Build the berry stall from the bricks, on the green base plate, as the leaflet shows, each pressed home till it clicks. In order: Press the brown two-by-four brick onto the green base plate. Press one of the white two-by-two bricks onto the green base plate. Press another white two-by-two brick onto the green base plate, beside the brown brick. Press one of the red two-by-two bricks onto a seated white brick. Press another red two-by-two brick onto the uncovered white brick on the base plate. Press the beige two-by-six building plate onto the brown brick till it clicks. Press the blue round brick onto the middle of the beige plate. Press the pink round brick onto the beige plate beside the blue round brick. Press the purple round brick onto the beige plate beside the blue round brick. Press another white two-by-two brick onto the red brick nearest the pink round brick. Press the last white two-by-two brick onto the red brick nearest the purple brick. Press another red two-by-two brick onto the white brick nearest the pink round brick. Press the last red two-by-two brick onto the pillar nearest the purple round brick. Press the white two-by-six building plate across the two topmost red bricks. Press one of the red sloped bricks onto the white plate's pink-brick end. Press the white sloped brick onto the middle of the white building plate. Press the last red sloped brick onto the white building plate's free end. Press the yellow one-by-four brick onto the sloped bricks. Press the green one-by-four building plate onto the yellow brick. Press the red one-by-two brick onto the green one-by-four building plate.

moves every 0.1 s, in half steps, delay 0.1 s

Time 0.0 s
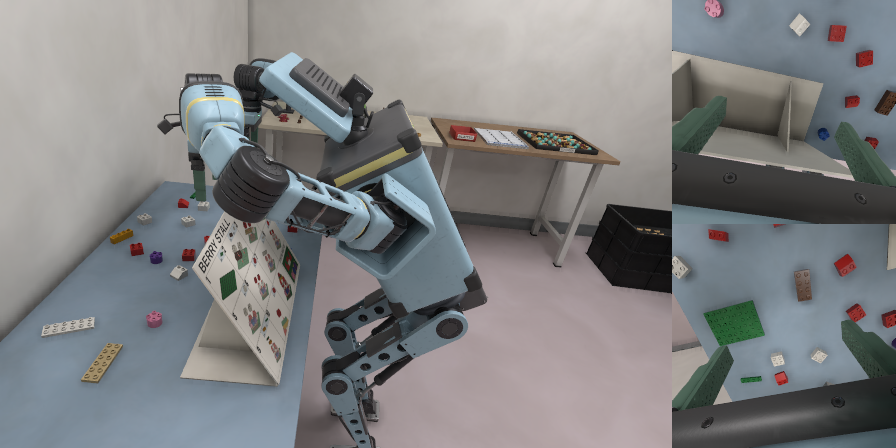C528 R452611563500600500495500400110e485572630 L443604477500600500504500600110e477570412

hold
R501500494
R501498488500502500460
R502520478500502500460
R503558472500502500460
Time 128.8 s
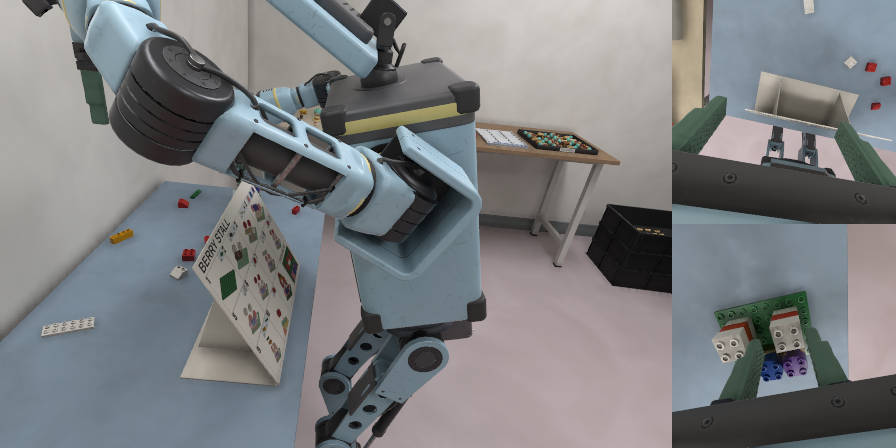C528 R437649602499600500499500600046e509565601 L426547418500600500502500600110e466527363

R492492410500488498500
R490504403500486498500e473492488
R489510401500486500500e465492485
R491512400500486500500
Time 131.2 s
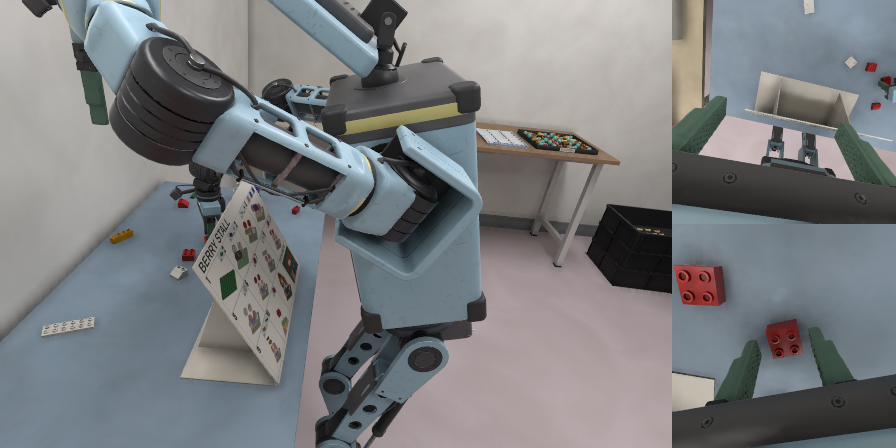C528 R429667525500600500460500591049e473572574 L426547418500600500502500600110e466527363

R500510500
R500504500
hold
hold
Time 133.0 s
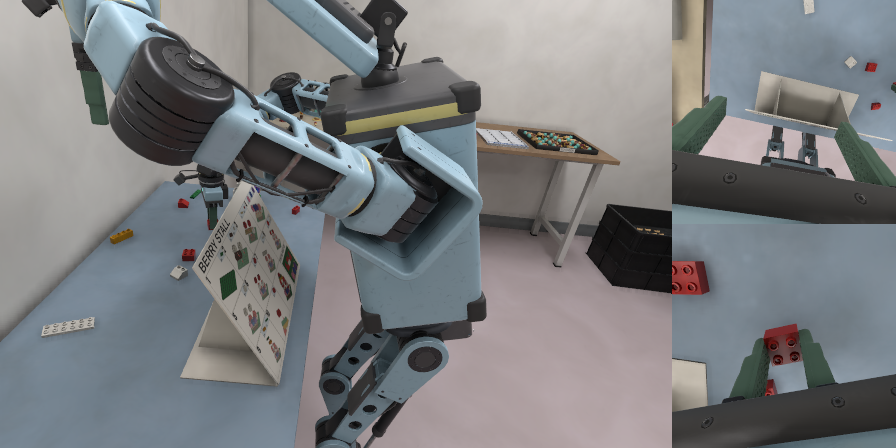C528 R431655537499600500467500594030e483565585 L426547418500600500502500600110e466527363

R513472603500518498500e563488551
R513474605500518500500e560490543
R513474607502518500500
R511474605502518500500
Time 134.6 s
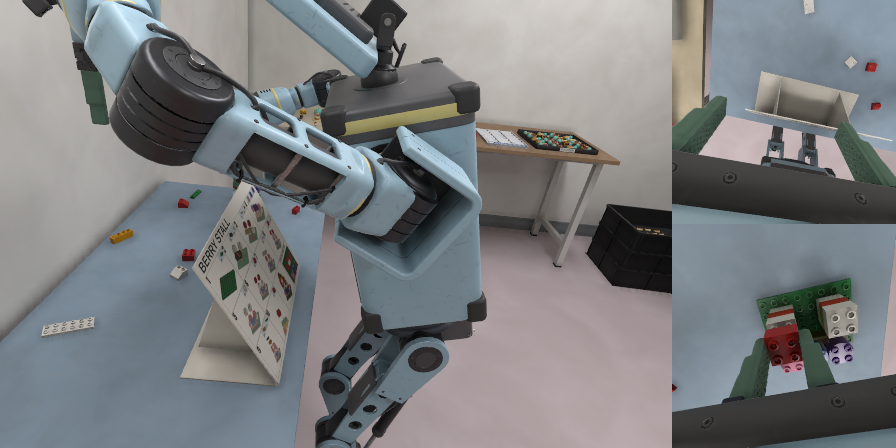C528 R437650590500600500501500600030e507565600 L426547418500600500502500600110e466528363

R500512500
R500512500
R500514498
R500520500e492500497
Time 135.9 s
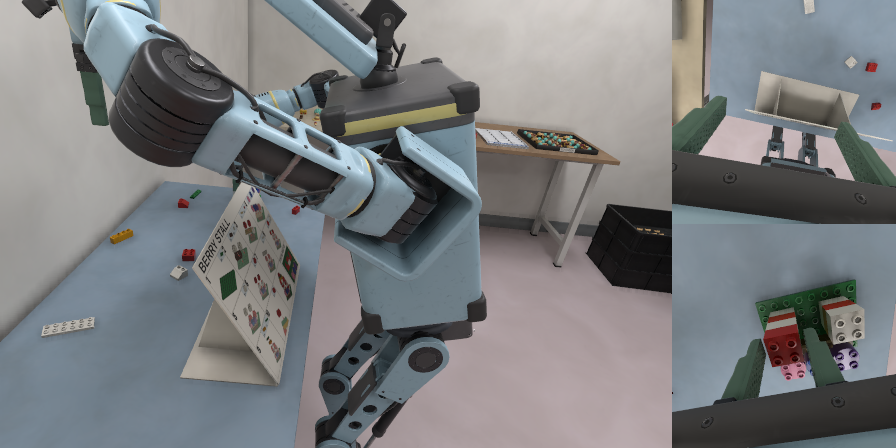C528 R437652590500600500501500600043e506565599 L426548418500600500502500600110e466528363

hold
R500496498
R500478500
R500460496
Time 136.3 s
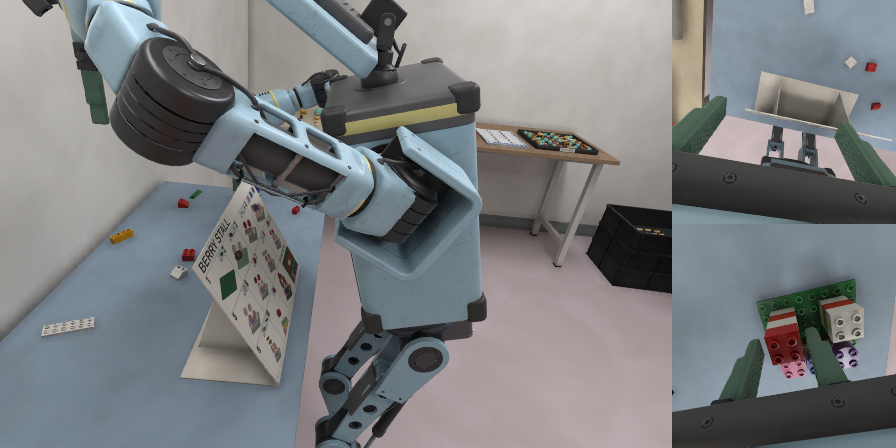C528 R437650590500600500501500600043e507565600 L426547418500600500502500600110e466528363

R496454474500498500500
R490460449500498500506
R483478423500496500500
R480498403e456490480
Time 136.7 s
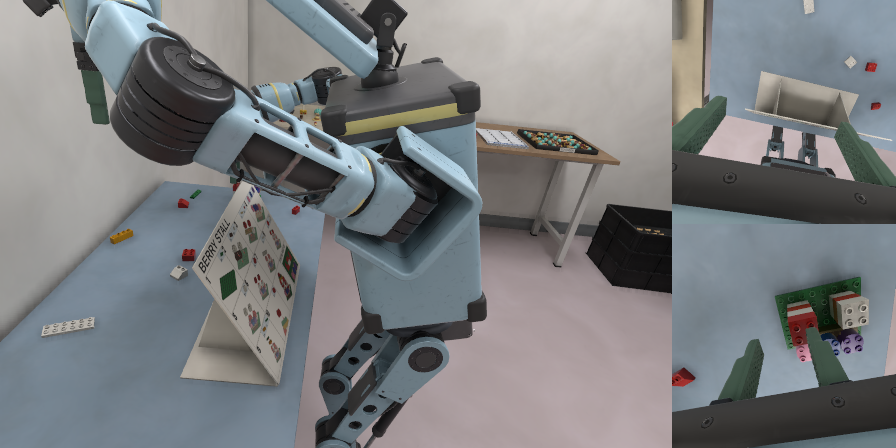C528 R435642579499600500499500600049e505562599 L426547418500600500502500600110e466528363

R479512397500496498500e445492473
R479516397498496498500e441496467
R481518397498496500500e439500463
R481516397500496500500
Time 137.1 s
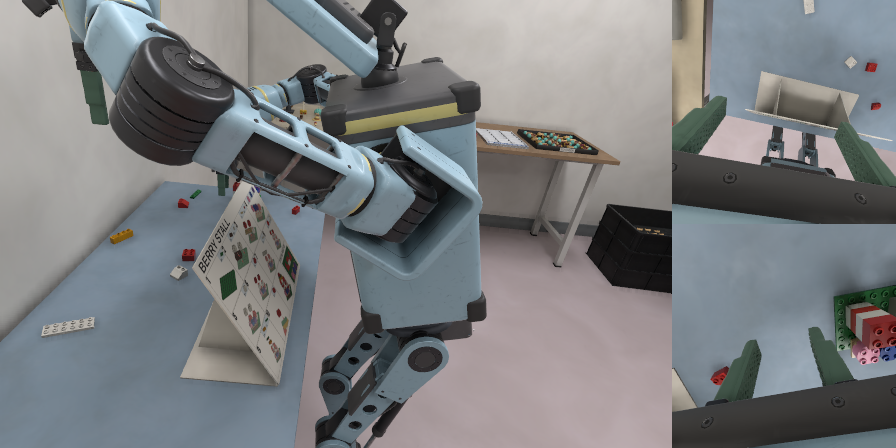C528 R430645557500600500496500600049e492561592 L426547418500600500502500600110e466527363

R481518399500496500500
R479516397498494500500
R479518399
R479518399500496500500e440506437
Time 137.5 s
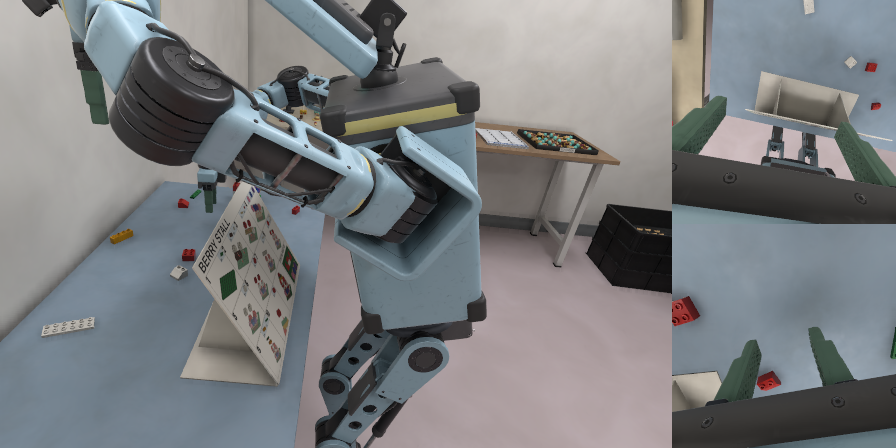C528 R426649535500600500493500600049e479563581 L426547418500600500502500600110e466528363

R479518397500496502500e442506431
R481522399500496500500
R484528407500496500500
R485532419500496500500
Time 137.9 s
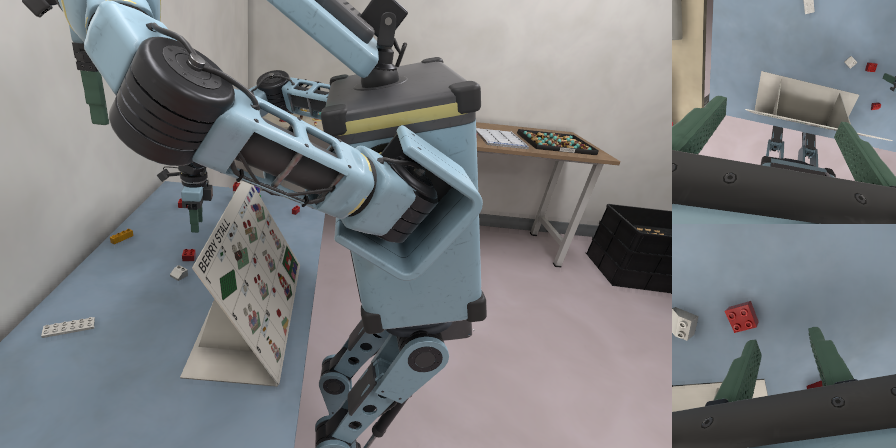C528 R421654513500600501490499599049e467566565 L426547417500600500502500600110e466527363

R487538443498496500500
R493538468498496502500
R497522486
hold
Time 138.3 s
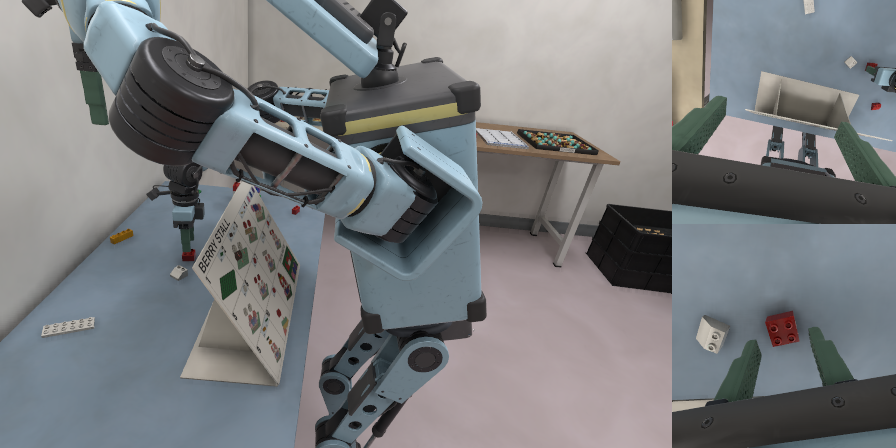C528 R419661505500600500487500599049e463571558 L426547418500600500502500600110e466527363

R500500500500500500500
hold
R500504500
R500514502
R500526502500498500500
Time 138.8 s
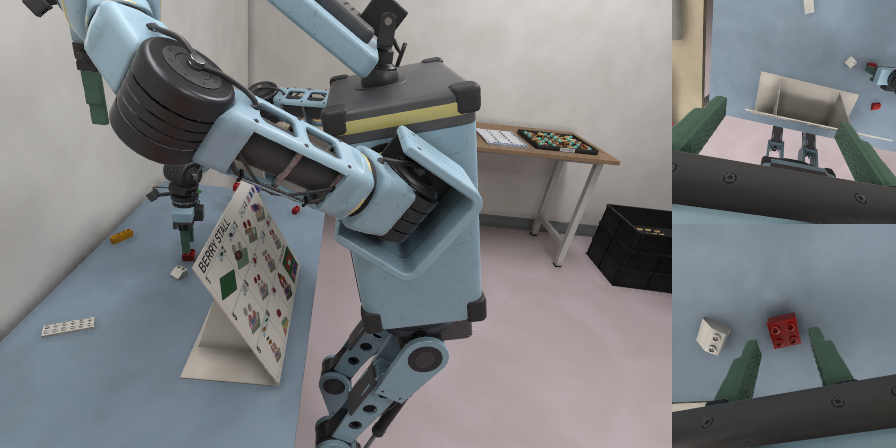C528 R419661505500600500487500599049e463572557 L426547418500600500502500600110e466527363

R500530500
R498528500
R498520500
R500510500
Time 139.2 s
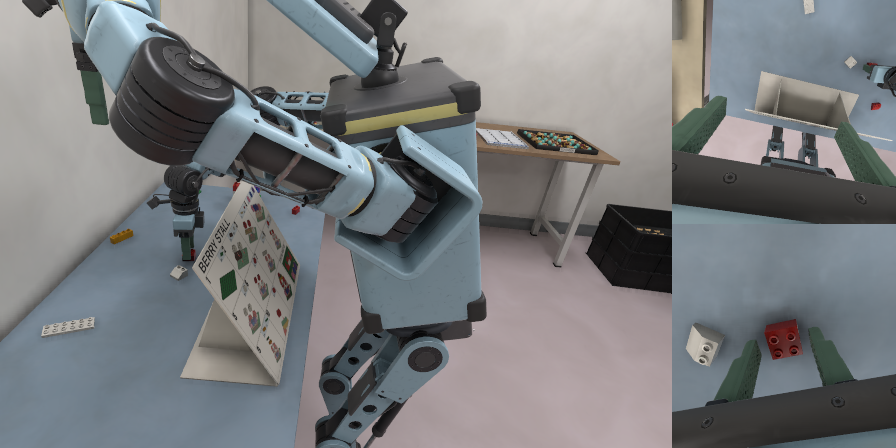C528 R419667505500600500486500599049e463576556 L426547418500600500502500600110e466527363

R500504500
hold
hold
R500500500500500500460
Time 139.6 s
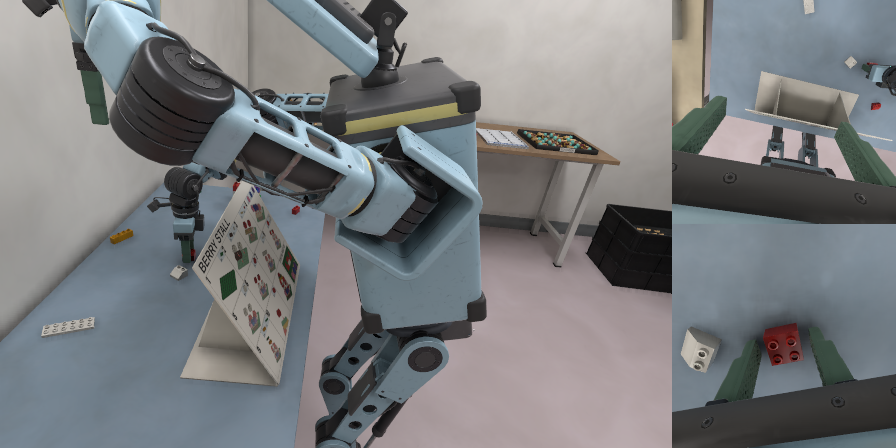C528 R419668505500600500486500599049e463576556 L426547418500600500502500600110e466527363

R500498500500500500460
R500498500500500500460
R500500500500500500466
hold
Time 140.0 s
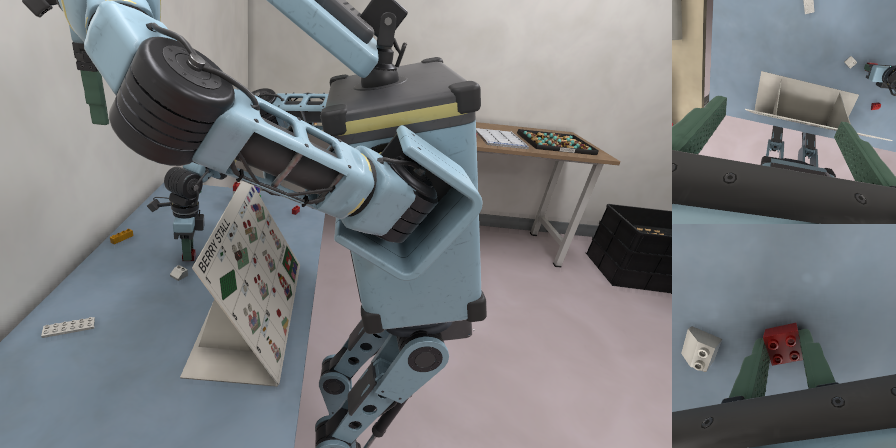C528 R419668505500600500486500599030e463576556 L426547418500600500502500600110e466527363

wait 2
R500488500
R500474504
R504454520e506466524
R507442538500502500500e515456539
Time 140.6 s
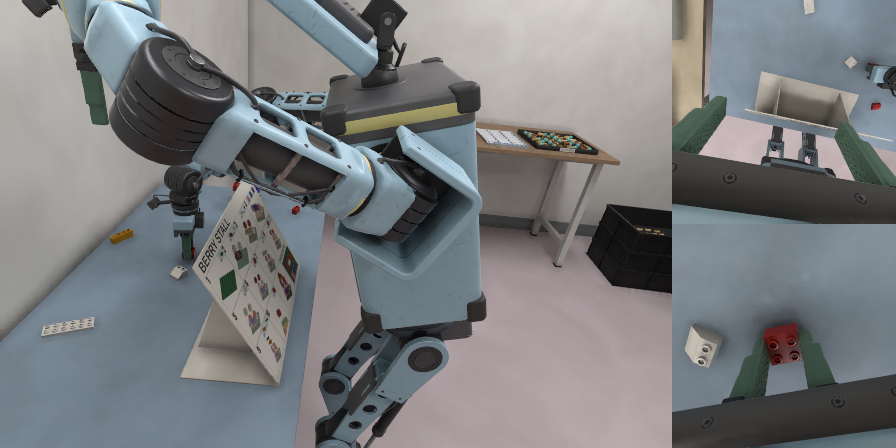C528 R419664505499600500486500599030e463572558 L426547418500600500502500600110e466527363

R509436559
R513440577500504498500
R516446589500504498500
R516450591500504500500
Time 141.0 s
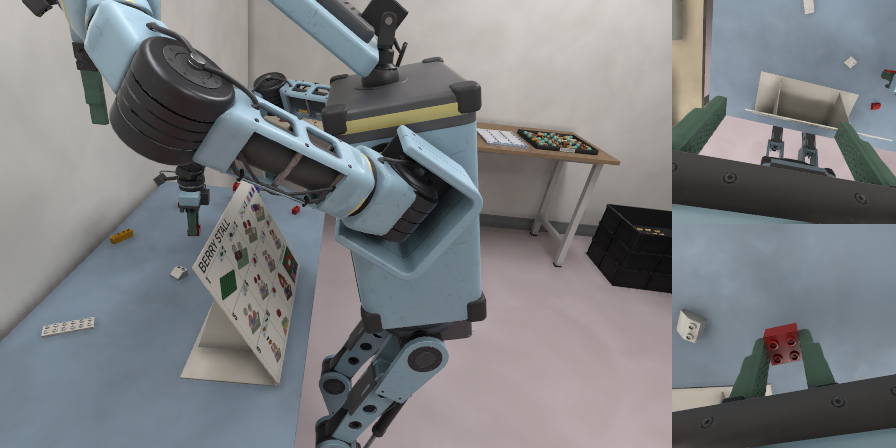C528 R422651519500600500489500599030e471564572 L426547418500600500502500600110e466527363

R516454593500504500500
R516456593
R516462595502504498500e555482551
R516468597e556484547
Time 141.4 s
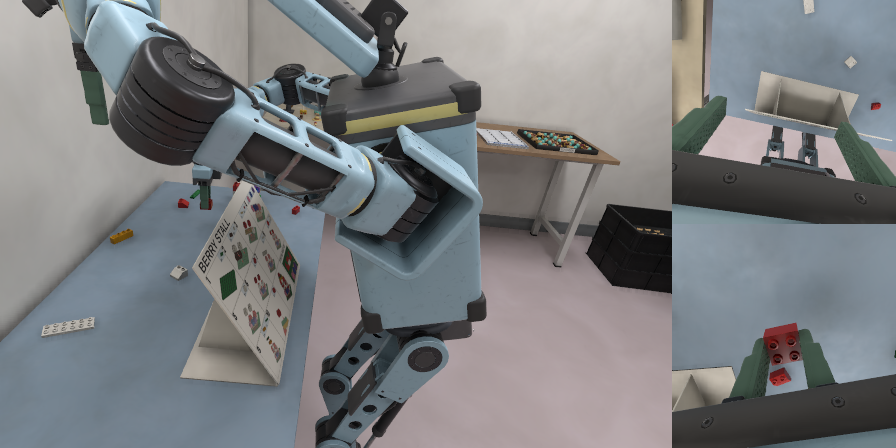C528 R426641540499600500491500600030e484559586 L426547418500600500502500600110e466527363

R519476599500504500500e560492545
R517482603500504500500e560498541
R517490603502504500500e553502534
R519500603502504500500e551508530
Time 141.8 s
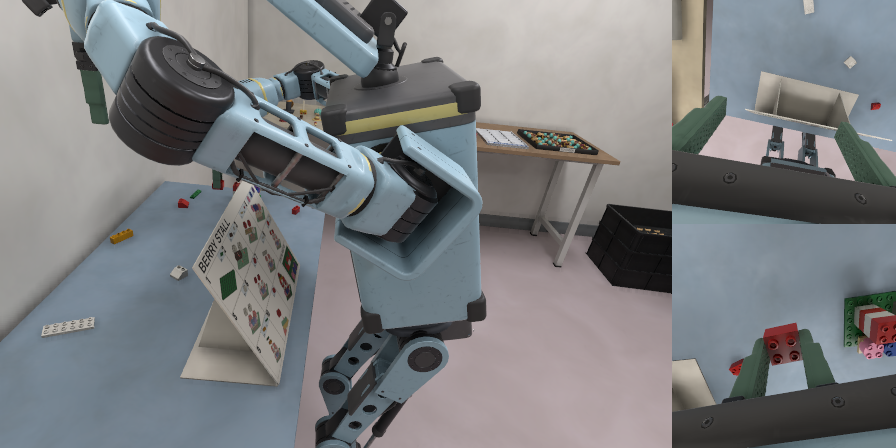C528 R430636562500600500494500600030e497559595 L426547418500600500502500600110e466528363

R517506603500504500500e548510526
R517514603500504500500e542510520
R517520601
R515524599502504500500
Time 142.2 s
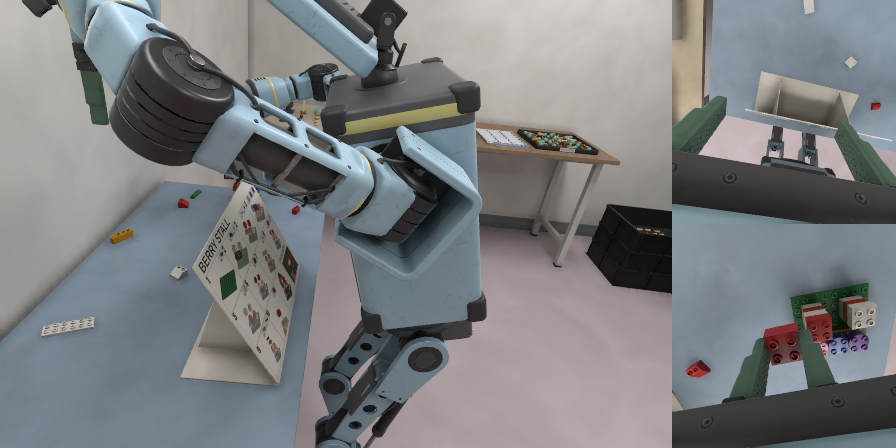C528 R434638584500600500497500600030e507561599 L426547418500600500502500600110e466527363

R516532593
R513536581500504500500
R509538557500504502500
R505536532
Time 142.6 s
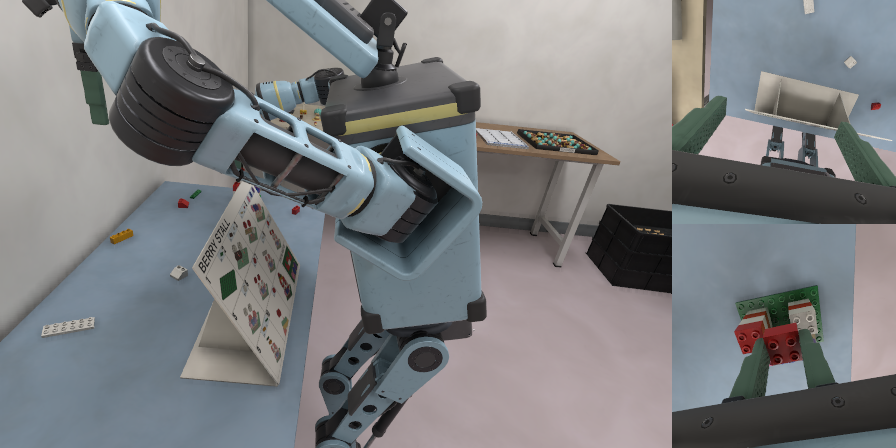C528 R437645603500600499500501600030e509564601 L426547418500600500502500600110e466527363

R503522514
hold
hold
hold
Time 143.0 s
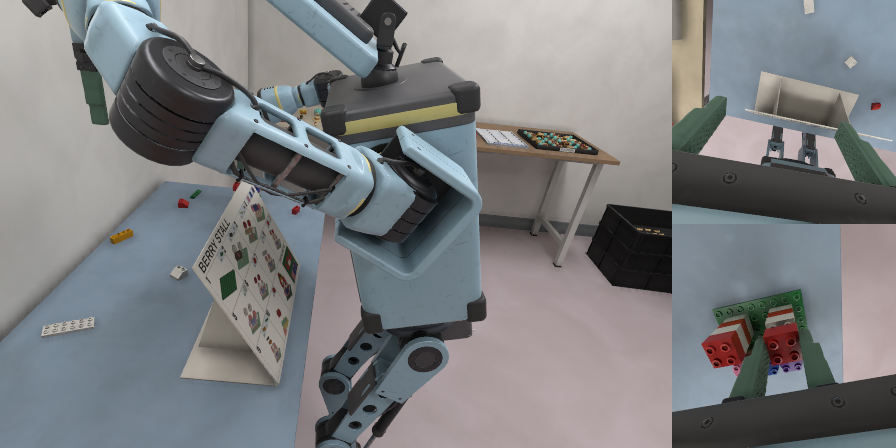C528 R438649606499600500500500600030e509565601 L426547418500600500502500600110e466527363

R498506498
R498510496500502500500
R500512496
R502512498
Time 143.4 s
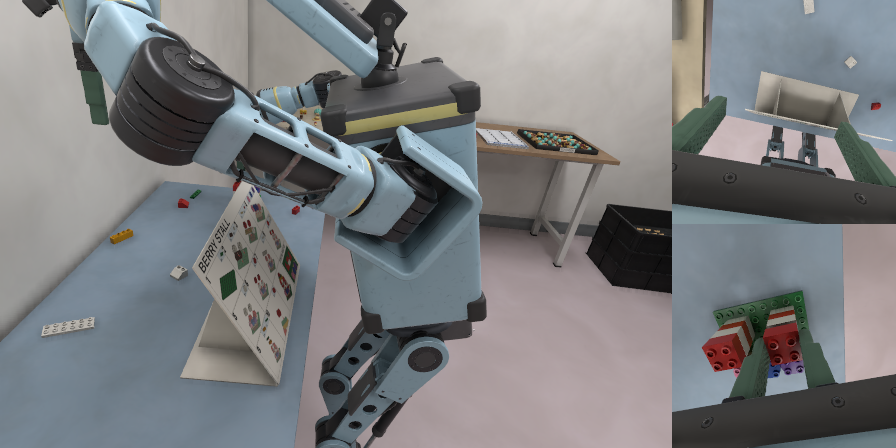C528 R438650605499600500501500600030e508566600 L426547418500600500502500600110e466527363

R502514500
R500514502
R500520502
R500526502
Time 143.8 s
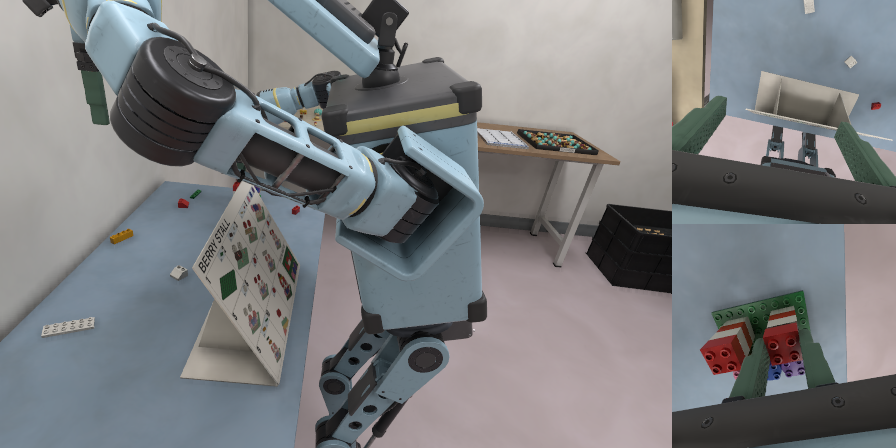C528 R438651605499600501501499600030e508566600 L427547417500600500502500600110e466527363

hold
hold
R502516502
R502506502
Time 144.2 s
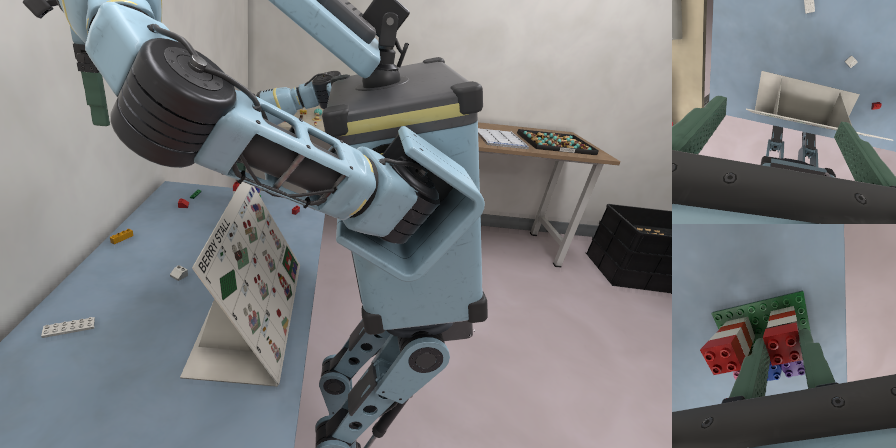C528 R438651605499600500501500600030e508566600 L426548417500600500502500600110e466528363

R500502502
hold
R502502502
R502504502
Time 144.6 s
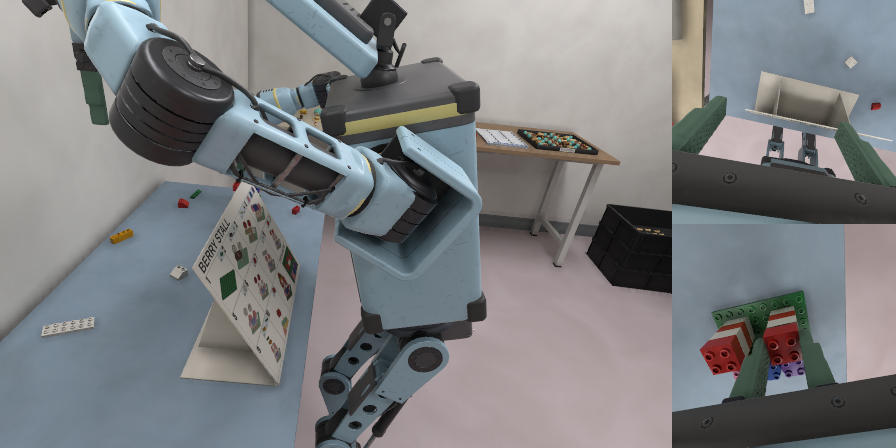C528 R438651606499600500501500600030e508566600 L426547417500600500502500600110e466527363

R500506502
R500510502
R500518500
R500522500
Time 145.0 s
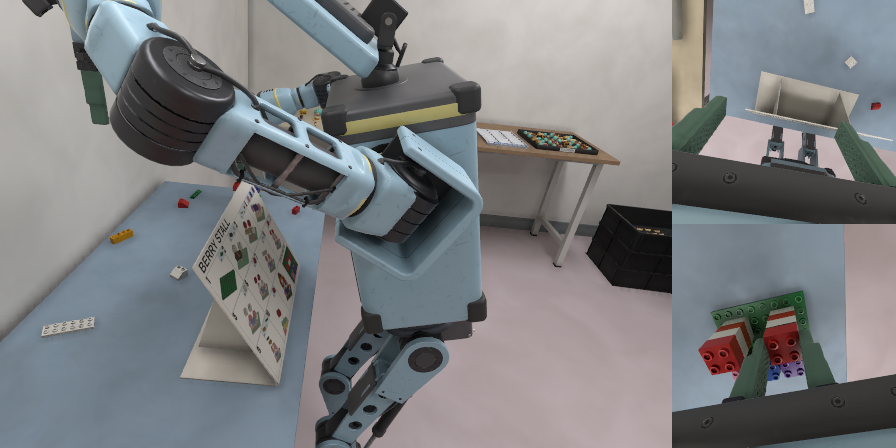C528 R438652606499600500501500600030e508567600 L426547417500600500502500600110e466527363

R500520500
hold
hold
hold
R500510500e496494498
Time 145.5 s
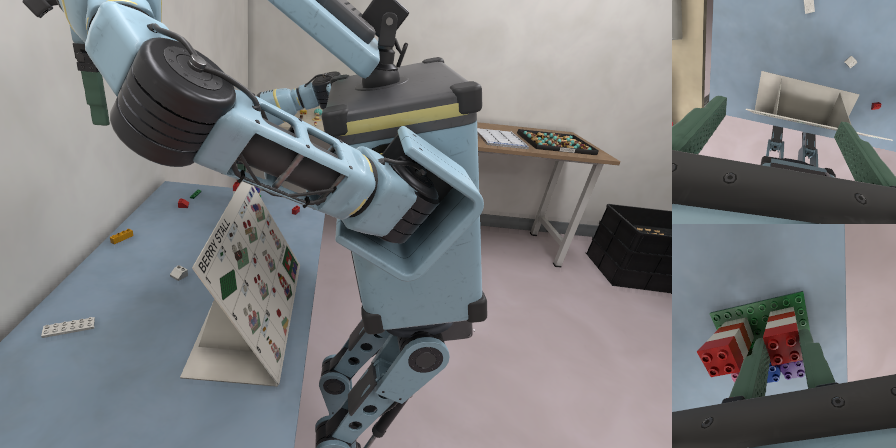C528 R438652606499600500501500600030e508567600 L427548417500600500502500600110e466528363

R500502500500500498513
R500500500
R500498500
hold
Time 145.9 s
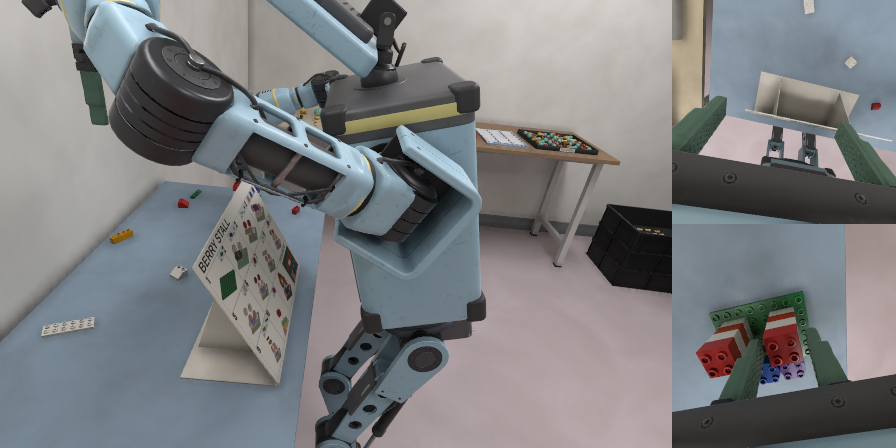C528 R438652606500600500501500600043e507566600 L426547418500600500502500600110e466527363

R500494500
R500480500
R500460498
R505448486
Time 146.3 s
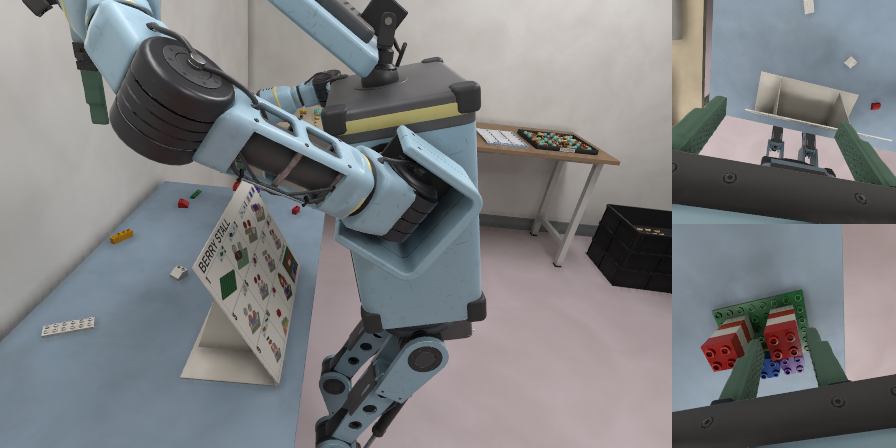C528 R438647605500600500501500600043e509564601 L426547418500600500502500600110e466527363

R509452469
R517470444
R524490424
R527504415
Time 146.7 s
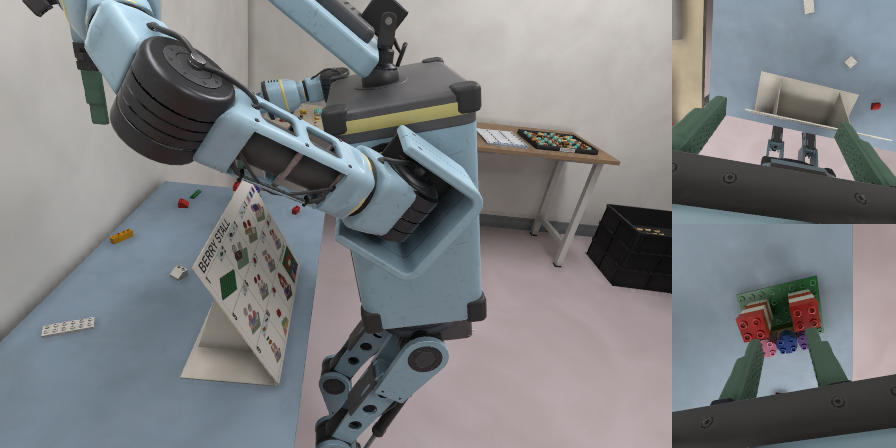C528 R441640594500600500501500600043e514563602 L426547418500600500502500600110e466527363

R527508413
R525508420
R522506428
R517508444
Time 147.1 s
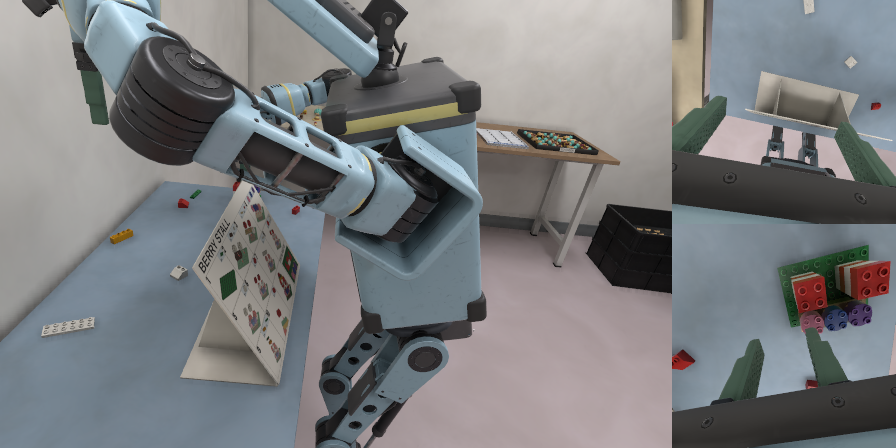C528 R447642577500600501501499600043e515563602 L426547418500600500502500600110e466527363

R513508461e490494497
R506506477
hold
R500500500
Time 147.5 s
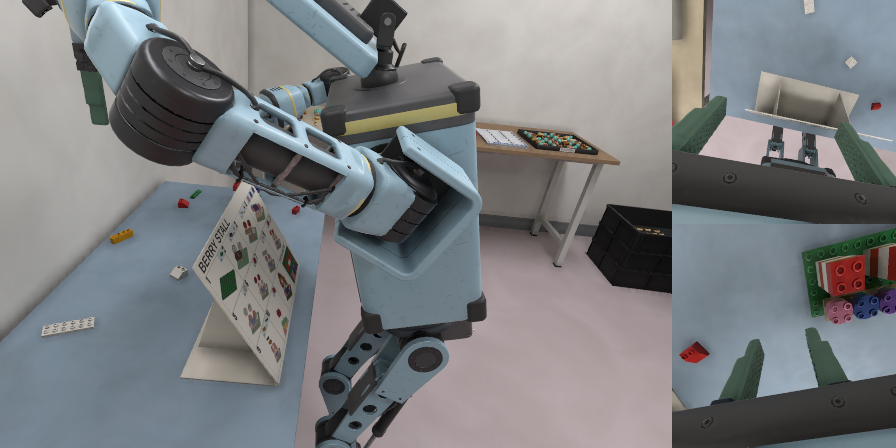C528 R448643571500600501501499600043e513563602 L426547418500600500502500600110e466527363

hold
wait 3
R500500502
hold
hold
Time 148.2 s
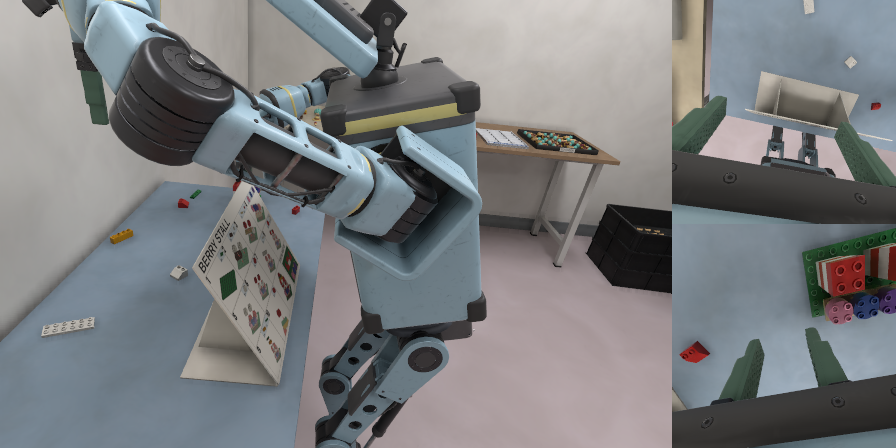C528 R448643571500600500501500600043e513563602 L426547418500600500502500600110e466527363

hold
B499501504
B497503515
B494506530
B491509545
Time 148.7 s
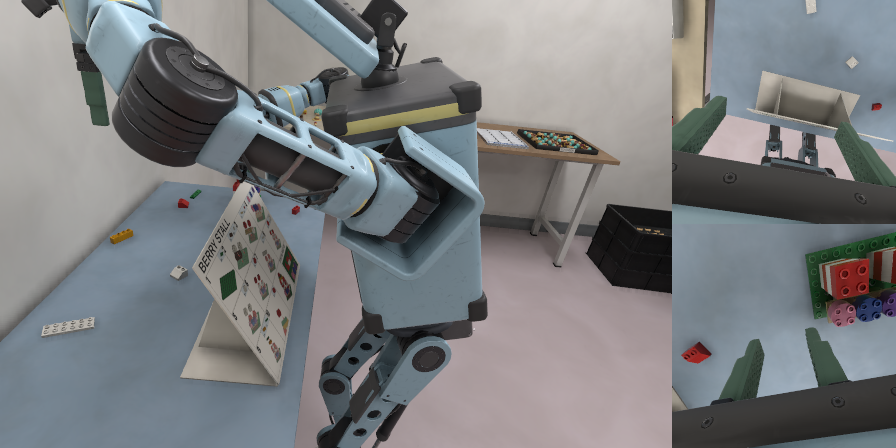C528 R446643568500600500498500600043e508563599 L428547414500600500499500600110e471527358

B488512557
B486513565
B486514568
B486514568
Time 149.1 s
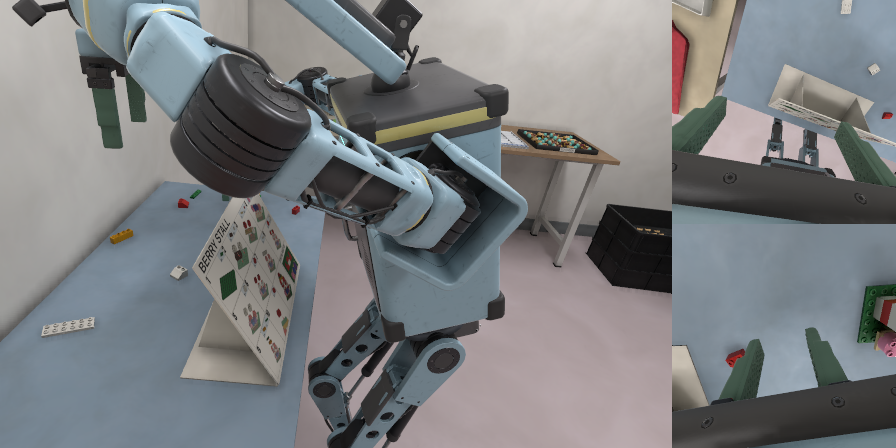C528 R433643543500600500480500598043e488563584 L444547388500600500481500598110e498528341

B487512564
B489510555
B491509543
B494506529
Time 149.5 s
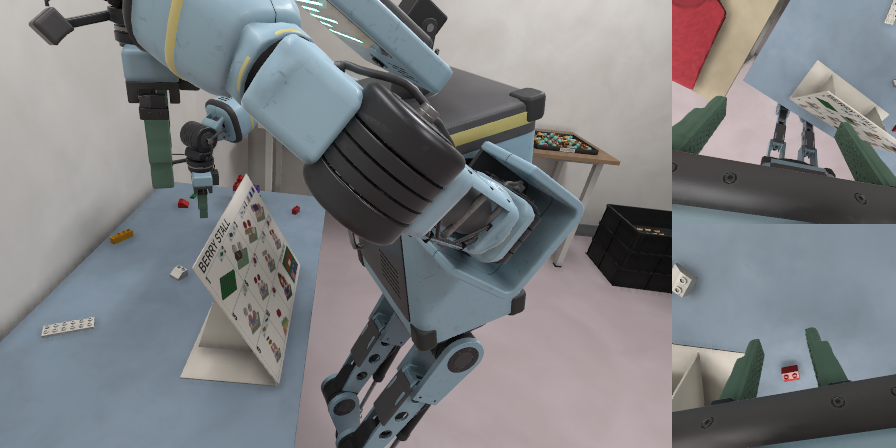C528 R425643516500600500463500593043e472562568 L464547365500600500464500593110e523528329

B497503514
B500501509
B501503518
B502506535
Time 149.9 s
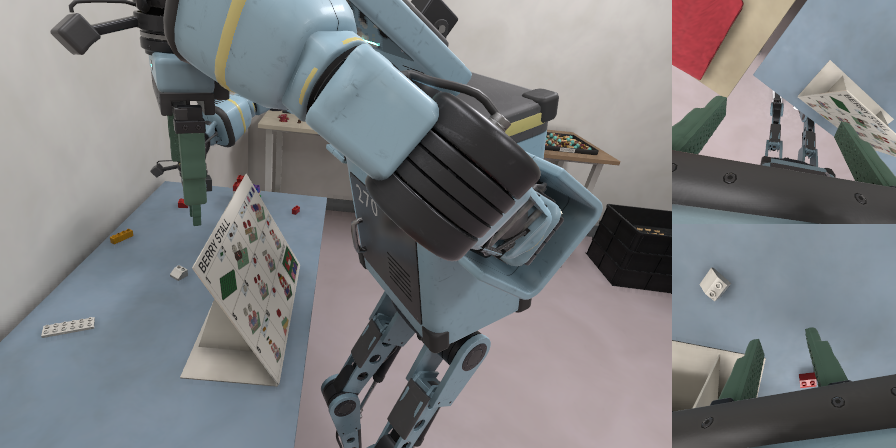C528 R423643508500600500458500591043e468563563 L470547360500600500459500591110e530528327

B502508549
B502510560
B502512567
B502512570
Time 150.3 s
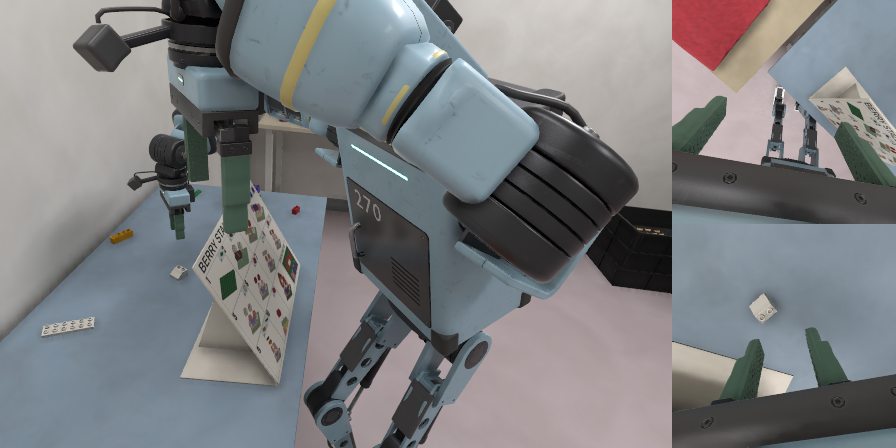C528 R416643483500600500444500583043e450563541 L485547343500600500445500584110e552528320

B502512568
B502511562
B502509553
B501507540
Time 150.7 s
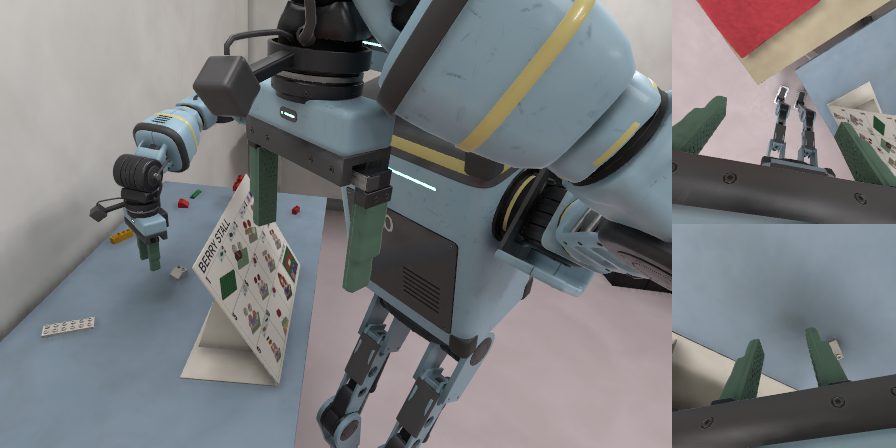C528 R414643449500600500429500570043e436562514 L509547326500600500430500571110e578528316

B501504525
hold
hold
hold
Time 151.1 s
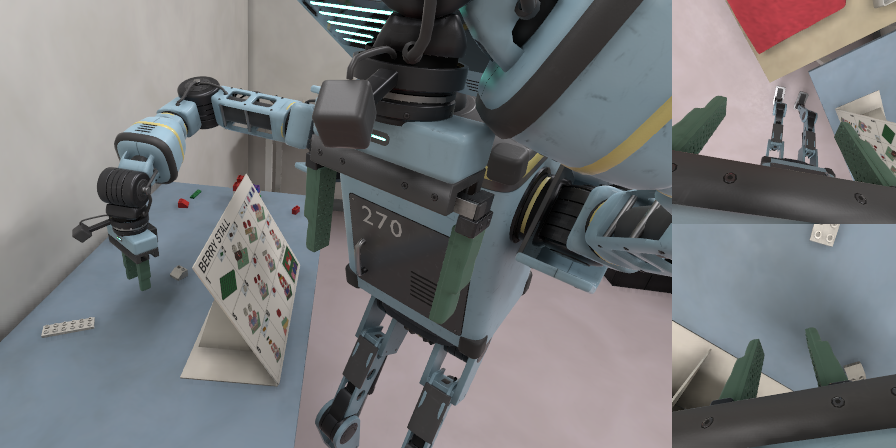C528 R414643438500600501425500566043e433563508 L517547322500600500425500566110e584528316

hold
hold
hold
hold
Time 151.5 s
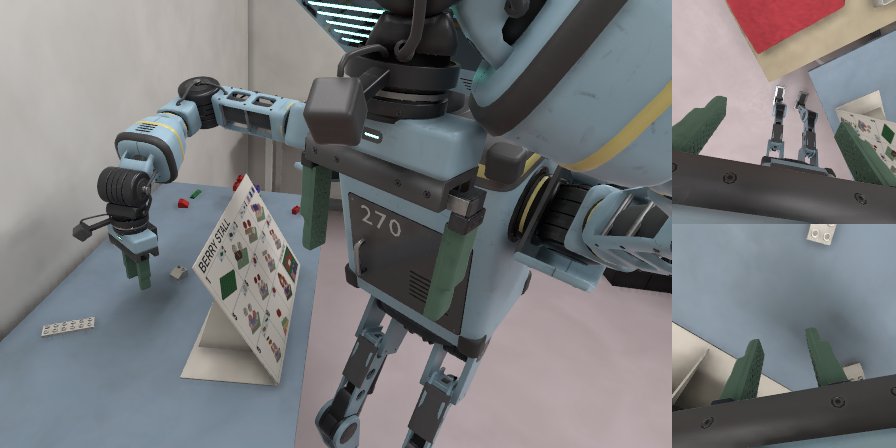C528 R414643439500600500425500566043e433563508 L517547322500600500425500567110e584528316

hold
R489484497500506500500
R473474493500512500506
R449494489500518500500
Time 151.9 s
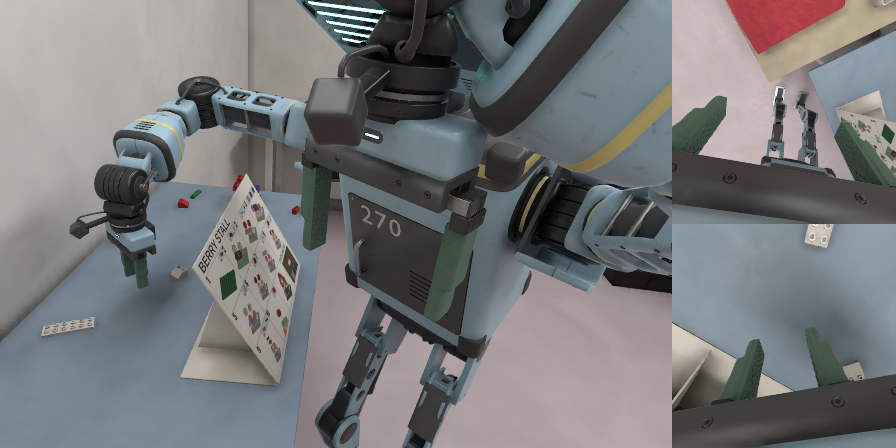C528 R411640438500600500428500569046e433562507 L517547322500600500425500567110e584527316

R428524485500522500500
R416540482500522500500
R416544482500522500500
R419546482500522500500
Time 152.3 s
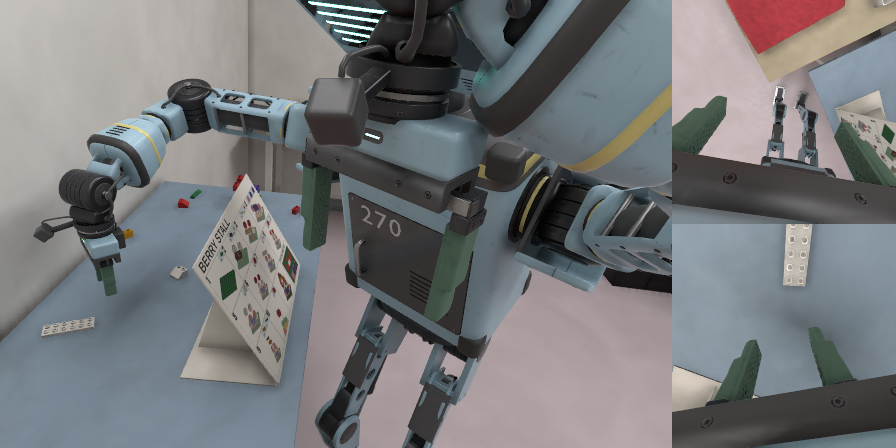C528 R394647435501600500440500580049e429564496 L516547322500600500425500567110e584528316

R422550482499524501500
R433554485499524501500
R446554489499522501500
R465550493499518501500e497526452
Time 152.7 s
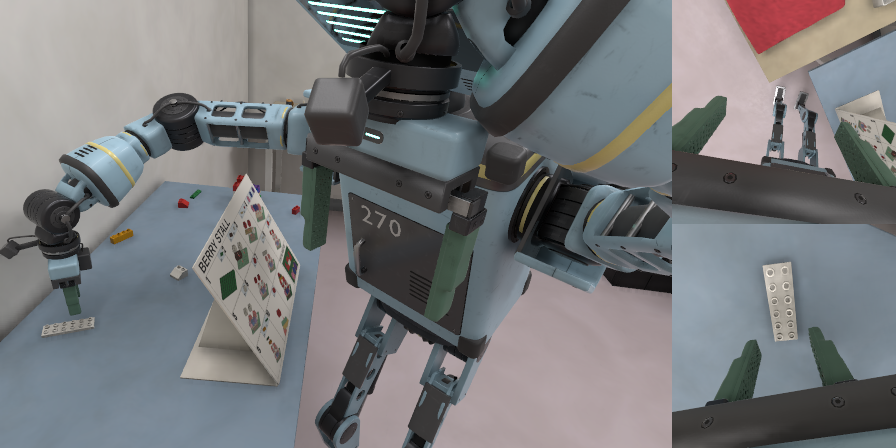C528 R379658432501600500455500589049e427571482 L516547322500600500425500567110e584527316

R483542497500514500500
R494524497501508501500
hold
hold
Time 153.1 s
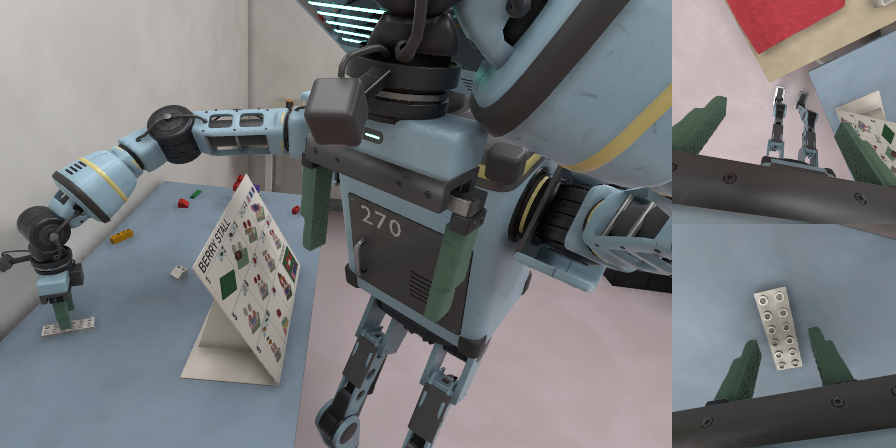C528 R377664431500600500461500592049e427573477 L517547322500600500425500567110e584527316

hold
hold
R499510499
R499518496
R500522494
